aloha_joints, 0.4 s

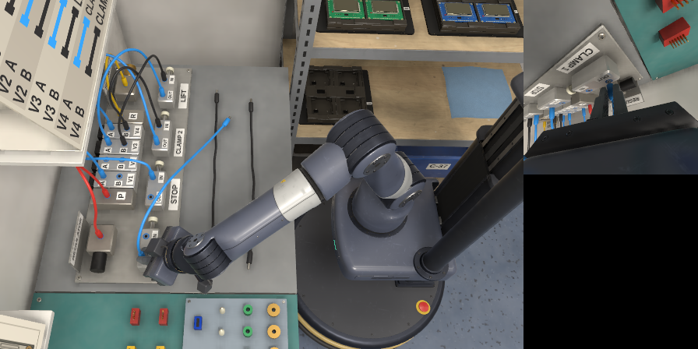R joints -31 36 73 -44 50 74, 634 202 72, 65 -24 -72, 35 94 0, 11. Torso joints 301. Base. Camera 426 545 1073, -4 -48 -88, -100 1 4
[-0.533, 0.627, 1.267, -0.775, 0.868, 1.291, 0.10, 0.301, 0.000, 0.000, 0.000]

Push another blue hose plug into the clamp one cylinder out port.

[-0.532, 0.651, 1.285, -0.794, 0.840, 1.323, 0.00, 0.301, 0.000, 0.000, 0.000]
